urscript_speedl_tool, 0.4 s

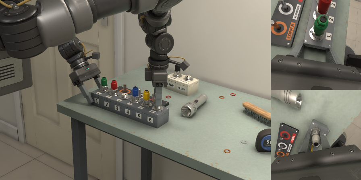R 80 643 1374, 0 100 0, 4 0 -100, 27. L -137 703 1533, 49 79 -38, -61 0 -79, 70. Base. Camera 723, 0 40 92, 100 -1 0

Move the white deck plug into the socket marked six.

speedl(in_tool([0.000, 0.002, 0.015, 0.00, 0.00, 0.00]), a=5) # right
rq_move(255) # right
speedl(in_tool([0.000, 0.000, 0.000, 0.00, 0.00, 0.00]), a=5) # left
rq_move(117) # left
set_base([0.000, 0.000, 0.000])
